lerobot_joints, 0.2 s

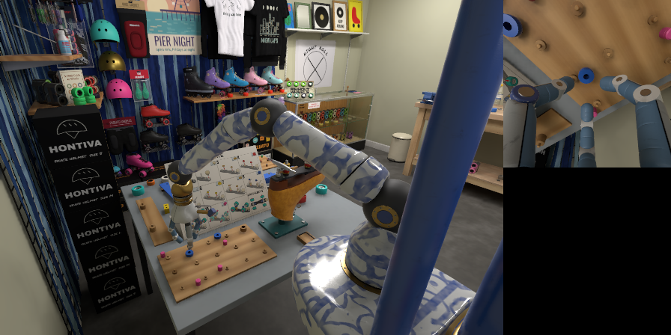R joints -19 60 21 75 -23 50 -67, 542 295 837, -1 0 -100, -37 93 1, 38, tips 0 -27 147, 24 13 147, -23 14 147. Torso joints 570. Base. Camera -185 500 1424, 77 -49 -40, -53 -85 0
{"j1.pos": -19.0, "j2.pos": 59.6, "j3.pos": 20.8, "j4.pos": 74.7, "j5.pos": -22.8, "j6.pos": 50.3, "j7.pos": -66.6, "grip.pos": 27, "thumb_x.pos": 0.0, "thumb_y.pos": -27.0, "thumb_z.pos": 147.0, "index_x.pos": 23.5, "index_y.pos": 13.3, "index_z.pos": 146.7, "middle_x.pos": -23.3, "middle_y.pos": 13.5, "middle_z.pos": 147.1, "t1.pos": 570.3, "forward.pos": 0.0, "left.pos": 0.0, "turn_left.pos": 0.0}

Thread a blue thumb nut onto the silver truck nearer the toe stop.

{"j1.pos": -19.3, "j2.pos": 59.9, "j3.pos": 20.4, "j4.pos": 74.9, "j5.pos": -23.2, "j6.pos": 49.3, "j7.pos": -66.3, "grip.pos": 27, "thumb_x.pos": 0.0, "thumb_y.pos": -27.1, "thumb_z.pos": 147.0, "index_x.pos": 23.6, "index_y.pos": 13.3, "index_z.pos": 146.6, "middle_x.pos": -23.2, "middle_y.pos": 13.5, "middle_z.pos": 147.1, "t1.pos": 570.3, "forward.pos": 0.0, "left.pos": 0.0, "turn_left.pos": 0.0}
